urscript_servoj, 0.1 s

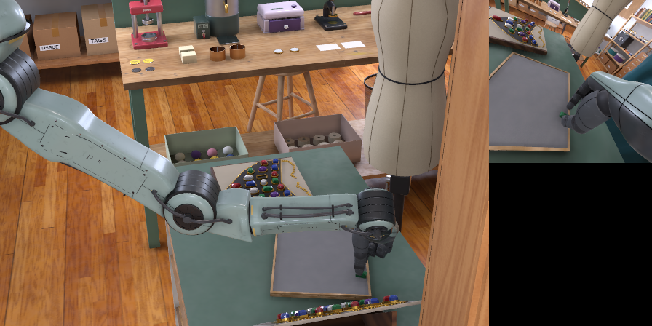R joints 29 49 46 38 -89 -68, 733 -203 48, -8 10 -99, 73 68 1, 6, tips 20 38 149, 21 74 150, 8 52 90, -13 49 80. Torso joints 678. Camera 53 -1232 993, 32 81 -49, 92 -39 -3
servoj([0.4994, 0.8577, 0.8108, 0.6562, -1.5467, -1.1793])
rq_move(241)
set_thumb([0.020, 0.038, 0.149])
set_index([0.021, 0.074, 0.150])
set_middle([0.008, 0.052, 0.090])
set_ring([-0.013, 0.049, 0.080])
set_torso([0.678])

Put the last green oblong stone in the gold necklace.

servoj([0.5001, 0.8579, 0.7985, 0.6561, -1.5372, -1.1876])
rq_move(239)
set_thumb([0.020, 0.037, 0.149])
set_middle([0.008, 0.053, 0.089])
